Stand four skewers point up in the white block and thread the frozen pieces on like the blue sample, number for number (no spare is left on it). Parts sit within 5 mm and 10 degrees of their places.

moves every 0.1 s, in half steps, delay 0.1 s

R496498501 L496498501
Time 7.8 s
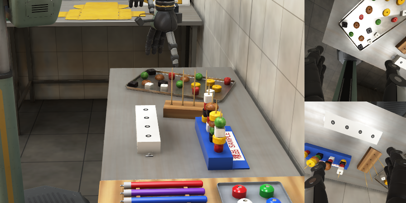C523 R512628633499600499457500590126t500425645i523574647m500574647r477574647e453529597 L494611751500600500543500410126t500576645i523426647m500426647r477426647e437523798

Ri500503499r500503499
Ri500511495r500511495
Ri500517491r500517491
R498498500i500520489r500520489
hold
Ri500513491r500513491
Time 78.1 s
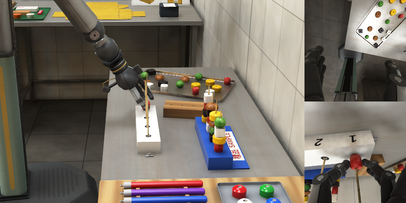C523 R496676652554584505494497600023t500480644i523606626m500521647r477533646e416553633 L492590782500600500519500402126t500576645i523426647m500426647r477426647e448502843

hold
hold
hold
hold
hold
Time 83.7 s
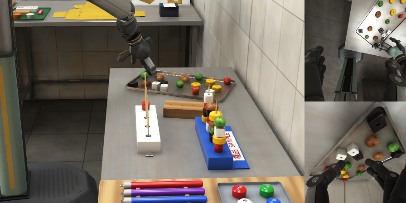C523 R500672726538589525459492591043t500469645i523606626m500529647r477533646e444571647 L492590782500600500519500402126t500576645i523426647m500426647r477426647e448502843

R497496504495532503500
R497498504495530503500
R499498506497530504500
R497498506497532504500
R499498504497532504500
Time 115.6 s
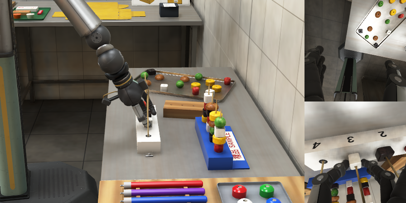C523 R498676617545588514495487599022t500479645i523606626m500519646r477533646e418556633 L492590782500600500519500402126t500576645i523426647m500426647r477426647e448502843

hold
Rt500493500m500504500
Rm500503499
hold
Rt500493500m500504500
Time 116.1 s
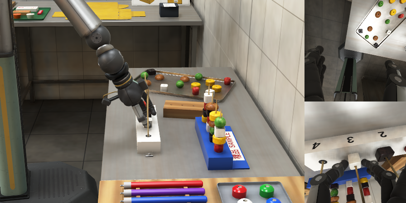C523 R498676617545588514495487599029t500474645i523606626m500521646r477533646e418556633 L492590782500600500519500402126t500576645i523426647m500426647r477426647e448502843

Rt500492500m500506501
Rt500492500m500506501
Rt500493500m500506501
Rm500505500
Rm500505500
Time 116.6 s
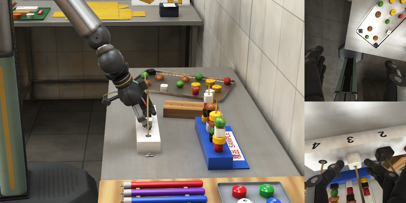C523 R498676617545588514495487599045t500465645i523606626m500528647r477533646e418556633 L492590782500600500519500402126t500576645i523426647m500426647r477426647e448502843

Rm500505500
Rm500505500
hold
R494494499
R476482495
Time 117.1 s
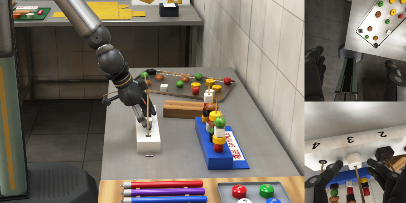C523 R498676617545588514495487599052t500464645i523606626m500534647r477533646e418555633 L492590782500600500519500402126t500576645i523426647m500426647r477426647e448502843

R459464490t500501500e452484493
R447440489e427476490
R448422497
R464408509498502498500
R487400524498504500500
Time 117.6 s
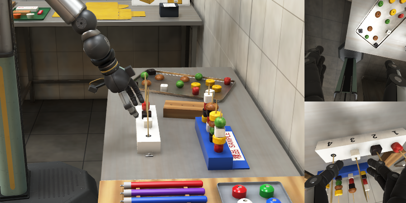C523 R487660616546588513495487599052t500465645i523606626m500534647r477533646e398548631 L492590782500600500519500402126t500576645i523426647m500426647r477426647e448502843

R509400540498506500500
R525408550498506500500
R538422564498506500500e492498501
R544438575498508498500
R549458583498508498500
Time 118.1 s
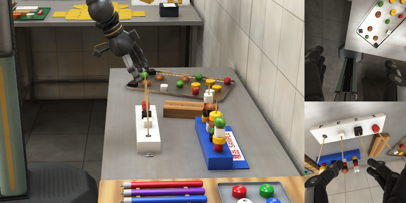C523 R493639628547588509501490599052t500465645i523606626m500534647r477533646e390544632 L492590782500600500519500402126t500576645i523426647m500426647r477426647e448502843

R552476592498508500500
R556492594498508500500
R555500596496508497500
R553508596496510497500
R553514596496510497500
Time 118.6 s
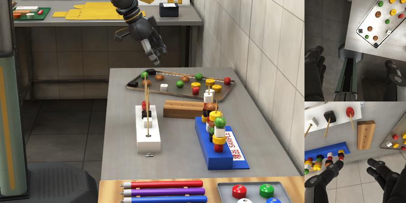C523 R509635655549587502510493599052t500465645i523606626m500534647r477533646e407548632 L492590782500600500519500402126t500576645i523426647m500426647r477426647e448502843

R552520592496510497500
R552526592498510498500
R550534590498510498500
R550538590496510497500
R550538590496510499500
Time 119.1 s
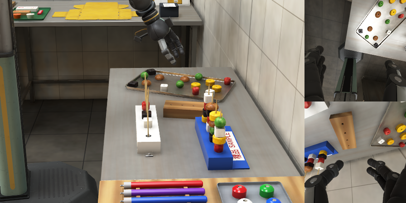C523 R524644679550586495519495598052t500465645i523606626m500534647r477533646e433556638 L492590782500600500519500402126t500576645i523426647m500426647r477426647e448501843

R550538590496510499500e607532557
R551536588496510497500e602532568
R551534588496508497500
R548538589496508497500
R549538587496508497500
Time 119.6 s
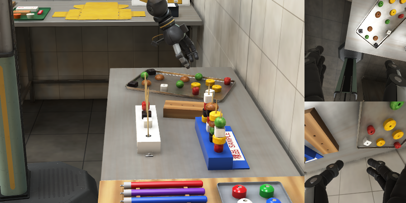C523 R537654701550586488526498596052t500465645i523606626m500534647r477533646e454563652 L492590782500600500519500402126t500576645i523426647m500426647r477426647e448502843

R549538587496508499500
R549538587496508499500
R549536587498506498500
R549536585498506498500e548528605
R547536583498504498500e542526609
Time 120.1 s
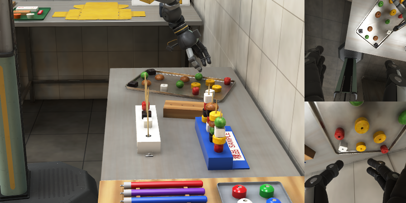C523 R553666726550585481534501594052t500465645i523606626m500534647r477533646e475575683 L492590782500600500519500402126t500576645i523426647m500426647r477426647e448501842

R542534576498504498500e530526605
R530534559
R519528537
R508516517
hold
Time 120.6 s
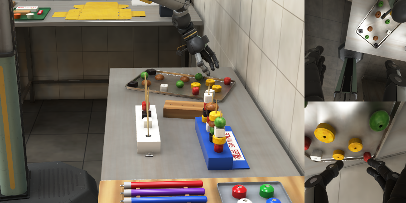C523 R561675740550584480536501593052t500465645i523606626m500534647r477533646e480580702 L492590782500600500519500402126t500576645i523426647m500426647r477426647e448501842

hold
hold
hold
hold
R500524500
R500550500
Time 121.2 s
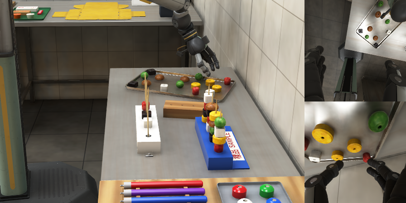C523 R561675740550584480536501593052t500465645i523606626m500534647r477533646e479581703 L492590782500600500519500402126t500576645i523426647m500426647r477426647e448501842

R498554500
R498540502
R496522501
hold
hold
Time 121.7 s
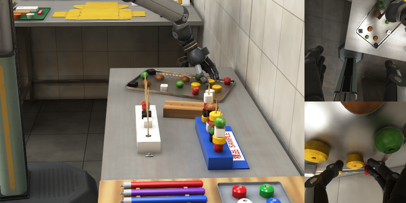C523 R561686740550584480536501593052t500465645i523606626m500534647r477533646e478586707 L492590782500600500519500402126t500576645i523426647m500426647r477426647e448501842

hold
hold
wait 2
R496496499
hold
hold
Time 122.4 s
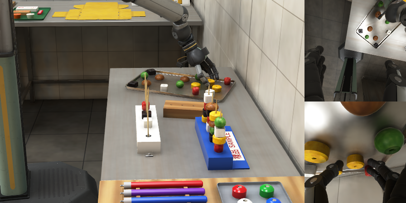C523 R561686739550584480536501593052t500465645i523606626m500534647r477533646e478586707 L492590782500600500519500402126t500576645i523426647m500426647r477426647e448501842

hold
Rt500508500m500495500
hold
Rt500508500
Rt500506499m500495500
Rm500495500
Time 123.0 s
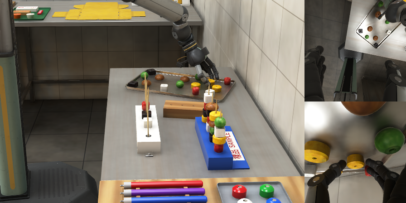C523 R561686739550584480536501593041t500472645i523606626m500530647r477533646e478586707 L492590782500600500519500402126t500576645i523426647m500426647r477426647e448501842

Rm500495500
Rt500501500m500496500
Rt500502500m500495500
Rt500503500m500494499
Rt500505500m500493499
Rt500506499
Rt500507498
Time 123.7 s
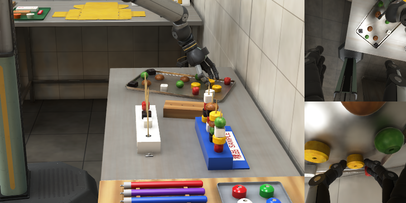C523 R561686739550584480536501593034t500474645i523606626m500526647r477533646e478586707 L492590782500600500519500402126t500576645i523426647m500426647r477426647e448501842

R498494502
R496476501
R494454497
R487434478500498500500
R478426455500496500500e500458429
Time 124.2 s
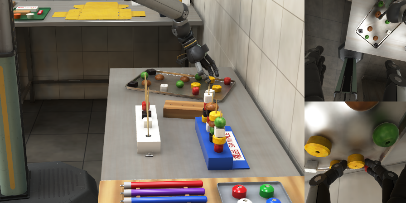C523 R561682739550584480536501593034t500475644i523606626m500527648r477533646e478584704 L492590782500600500519500402126t500576645i523426647m500426647r477426647e448501842

R467434435500494500500e490454412
R460444420500492502500e475462402
R458454411500490502500e463468400
R456456409500490500500e455466401
R456458411500488500500e448462406
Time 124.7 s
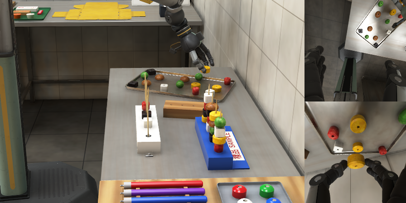C523 R552665719551584484528501596034t500476644i523606626m500527648r477533646e471571672 L492590782500600500519500402126t500576645i523426647m500426647r477426647e448502842

R456456409500488500500e440464411
R458458411500488500500
R456458411500486500500
R456458409500486500500
R458458409500486500500
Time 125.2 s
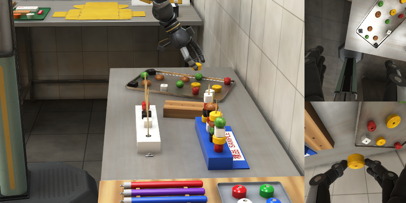C523 R541655696553584490518501598034t500476644i523606626m500527648r477533646e455563653 L492590782500600500519500402126t500576645i523426647m500426647r477426647e448502843

R458458411500484500500
R456456409500484500500
R458458409500486500500
R458462411500486500500
R456466409500484500500
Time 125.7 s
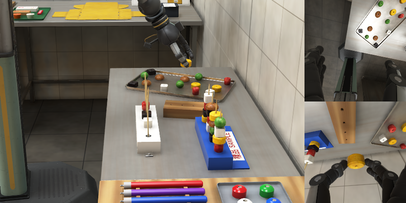C523 R530644671553584497504500600034t500476644i523606626m500527648r477533646e431555637 L492590782500600500519500402126t500576645i523426647m500426647r477426647e448502843

R454470405500484500500
R455478403500486500500
R454486405500486500500
R454492405500488500500e450492493
R454494405500488500500e460498497
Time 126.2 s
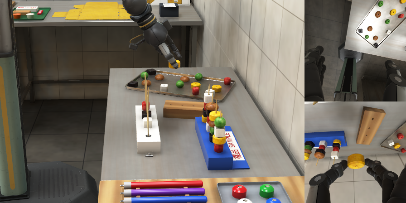C523 R518638646553585506490500599034t500476644i523606626m500527648r477533646e410549632 L492590782500600500519500402126t500576645i523426647m500426647r477426647e448502843

R453496403500488500500
R453498403500488500500
R451500402498490500500
R454498405498492500500
R458500411500492500500
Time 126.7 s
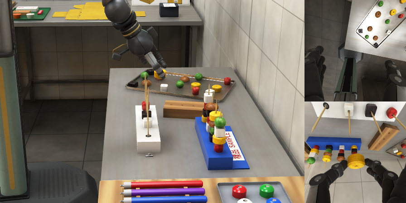C523 R506637619552584512479500598034t500476644i523606626m500527648r477533646e401547631 L492590782500600500519500402126t500576645i523426647m500426647r477426647e448502843

R462506424500494500500
R473512446
R482516469
R492510487
hold
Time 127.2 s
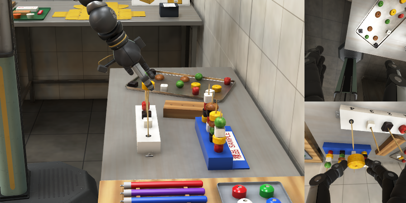C523 R498640601552584514474500597034t500476644i523606626m500527648r477533646e402547631 L492590782500600500519500402126t500576645i523426647m500426647r477426647e448502843

R497498504
hold
R498498502500498500500
R498504502502498500500
R498512502506500501500
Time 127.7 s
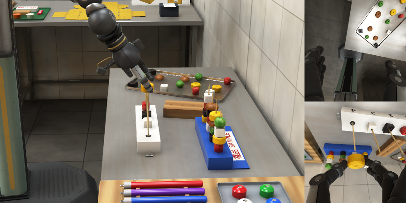C523 R498641600551584514474499597034t500476644i523606626m500527648r477533646e403547631 L492590782500600500519500402126t500576645i523426647m500426647r477426647e448502843

R498514500
R496510501
R496508501
R498508502
R498512502
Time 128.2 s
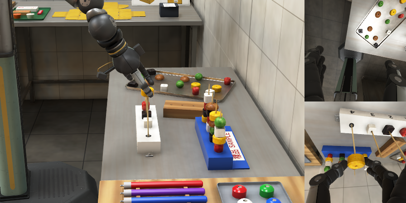C523 R498644600551584516474497597034t500476644i523606626m500527648r477533646e405548631 L492590782500600500519500402126t500576645i523426647m500426647r477426647e448502843

R500518500
R502530498
R502542498
R500548500
R498550500
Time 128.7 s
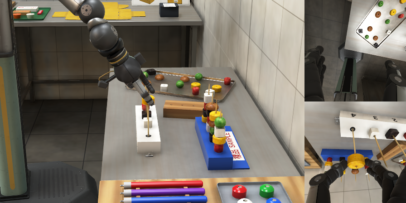C523 R499652599551584517474497597034t500476644i523606626m500527648r477533646e409551632 L492590782500600500519500402126t500576645i523426647m500426647r477426647e448502843

R498548502
R498548502
R498548502
R497548504
R497548504
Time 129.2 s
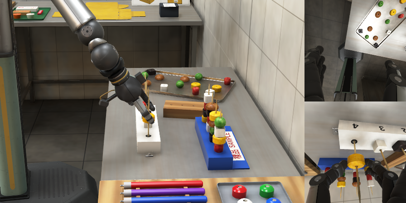C523 R499668599551584516474497597034t500476644i523606626m500527648r477533646e420557634 L492590782500600500519500402126t500576645i523426647m500426647r477426647e448502843

R497546504
R495532503500500500500
R495516503
hold
R497496504
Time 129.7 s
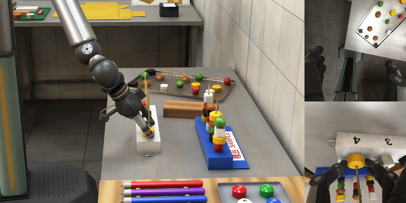C523 R499677599551585517474497597033t500476644i523606626m500527648r477533646e426563636 L492590782500600500519500402126t500576645i523426647m500426647r477426647e448502843

hold
hold
Rt500493500m500504500
Rm500505500
Rt500493500
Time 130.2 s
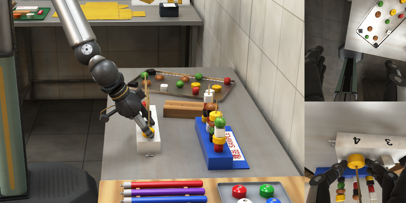C523 R499677599551584516474497597034t500475644i523606626m500527648r477533646e426563636 L492590782500600500519500402126t500576645i523426647m500426647r477426647e448502843

Rt500493500
Rt500496500
Rt500498500m500500499
hold
hold
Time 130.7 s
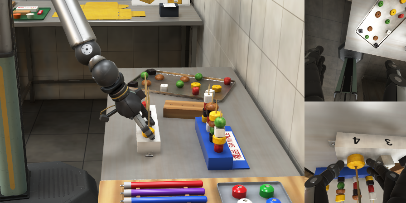C523 R499677599551584516474497597045t500468645i523606626m500531647r477533646e426563636 L492590782500600500519500402126t500576645i523426647m500426647r477426647e448502843

Rt500501501
hold
Rt500501500
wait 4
R499494504
hold
hold
hold
R486472496
R473448492
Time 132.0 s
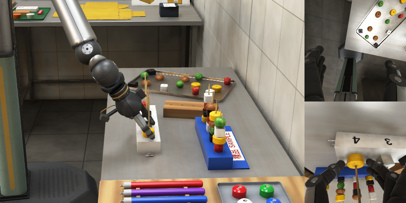C523 R499677599551585516474497597045t500468644i523606626m500531647r477533646e426563636 L492590782500600500519500402126t500576645i523426647m500426647r477426647e448502843

R469422492
R474404496
R482392502500502500500
R491394509
R492408527500502500500
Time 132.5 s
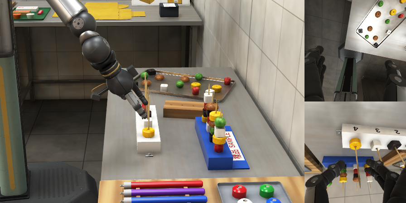C523 R493653598552584515475497597045t500468644i523606626m500531647r477533646e404548631 L492590782500600500519500402126t500576645i523426647m500426647r477426647e448502843

R489426549500502500500
R484450574500502500500
R479472594500504500500
R485486607500504500500
R498494607500504500500
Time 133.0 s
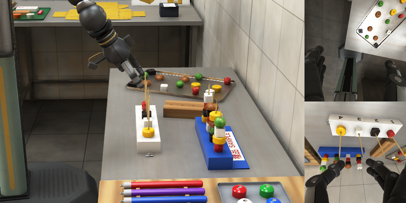C523 R490640613552585514478498597045t500468644i523606626m500531647r477533646e391541632 L492590782500600500519500402126t500576645i523426647m500426647r477426647e448502843

R518498605500504500500
R535500602500504498500
R550500594500504500500
R560500589500504500500
R560506589500504500500
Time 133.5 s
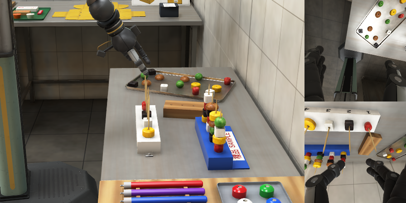C523 R498639642552585511482499598045t500468644i523606626m500531647r477533646e395542632 L492590782500600500519500402126t500576645i523426647m500426647r477426647e448502843

R556512592500504500500
R546518593500504500500
R539524598500504498500
R531532597498506498500
R525536598498506500500
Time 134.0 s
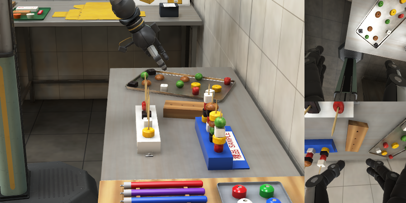C523 R511644665553584509486499599045t500468644i523606626m500531647r477533646e410548632 L492590782500600500519500402126t500576645i523426647m500426647r477426647e448502843

R523536598500504500500
R523536598500504500500
R525538600500504500500
R525538598498504500500
R523538596498504500500e585544546
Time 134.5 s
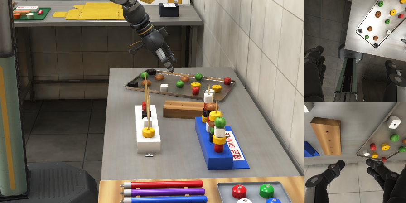C523 R518655691553584506490500600045t500468644i523606626m500531647r477533646e432559638 L492590782500600500519500402126t500576645i523426647m500426647r477426647e448502843

R523538598e585540554
R523536598500502500500
R523536596500504500500
R521536594
R519536585
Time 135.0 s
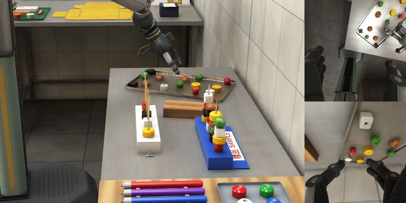C523 R525666717553584503493500600045t500468644i523606626m500531647r477533646e454571653 L492590782500600500519500402126t500576645i523426647m500426647r477426647e448502843

R513534564
R508528542
R501516520
hold
R498498500
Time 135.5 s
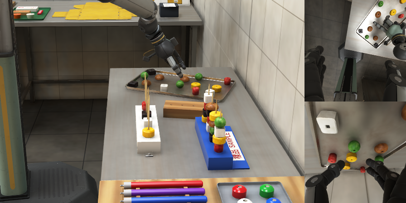C523 R529674732553584503494501600045t500468644i523606626m500531647r477533646e463579665 L492590782500600500519500402126t500576645i523426647m500426647r477426647e448502842

hold
R498502502
R500524502
R500548500498502498500e505520519
R498552500e507520521
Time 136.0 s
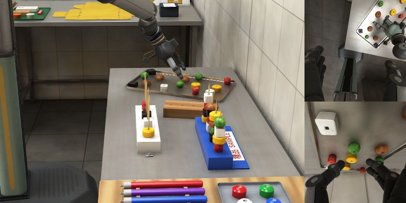C523 R529677732554584503494501600045t500468644i523606626m500531647r477533646e463580666 L492590782500600500519500402126t500576645i523426647m500426647r477426647e448502842

R498542500
R498522502
hold
hold
hold
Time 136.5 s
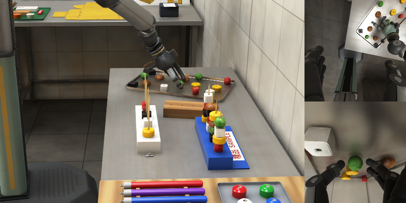C523 R529686732554584502494501600045t500468644i523606626m500531647r477533646e463584669 L492590782500600500519500402126t500576645i523426647m500426647r477426647e448502842

hold
hold
R498498500
hold
hold
R498498502
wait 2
Rt500506500m500496500
hold
Rt500506500m500496500
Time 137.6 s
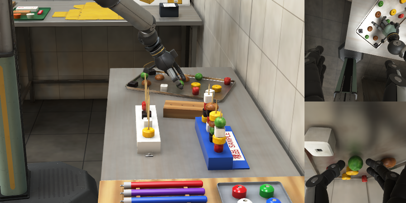C523 R529686732554584502494501600042t500470644i523606626m500530647r477533646e463584669 L492590782500600500519500402126t500576645i523426647m500426647r477426647e448502842

Rt500506500m500496500
Rm500496500
Rm500496500
Rm500496500
Rt500503500m500496500
Rt500505500m500495500
Rt500506499
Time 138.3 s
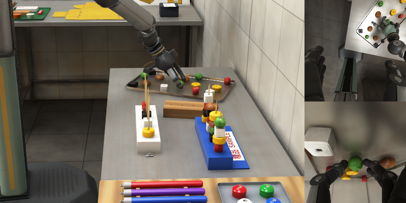C523 R529686732554584502494501600030t500476645i523606626m500524647r477533646e463584669 L492590782500600500519500402126t500576645i523426647m500426647r477426647e448502842

Rt500507499m500494499
Rt500507498m500493498
R498496502
R498478500
R497454495
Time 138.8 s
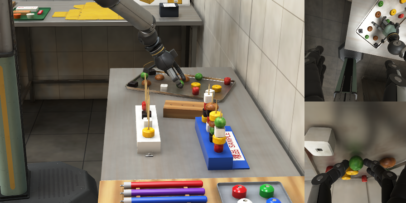C523 R529686732554584502494501600028t500479645i523606626m500524648r477533646e463584669 L492590782500600500519500402126t500576645i523426647m500426647r477426647e448502842

R491436479500500500500
R483430459
R474436436500498500500
R468446421
R469452413
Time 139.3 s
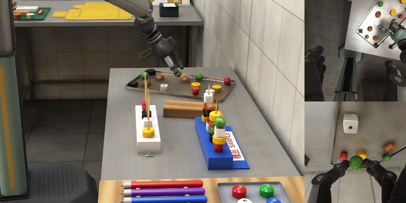C523 R525670721554584503493501600028t500479645i523606626m500524648r477533646e457575658 L492590782500600500519500402126t500576645i523426647m500426647r477426647e448502842

R468458411500498502500
R468460411
R468460409502498500500
R468460409
R466458409500498500500
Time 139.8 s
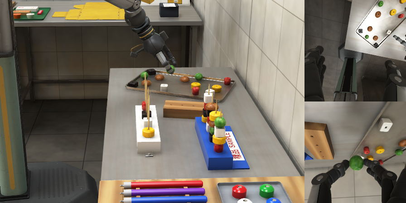C523 R517659696553584504492500600028t500479645i523606626m500524648r477533646e438563641 L492590782500600500519500402126t500576645i523426647m500426647r477426647e448502843

R466458411500496500500
R466460409
R468460411500498500500
R468458411500498500500e425466486
R466458409500498500500e424470492
